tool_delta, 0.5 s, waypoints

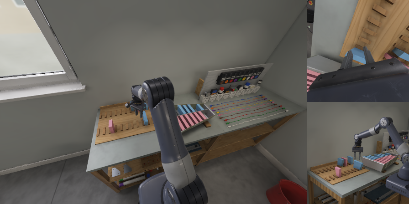R -113 603 543, -4 100 -7, -84 1 55, 35. Base. Camera 760, 0 65 76, 100 0 0

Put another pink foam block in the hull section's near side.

R600604507503494428500 B500499500
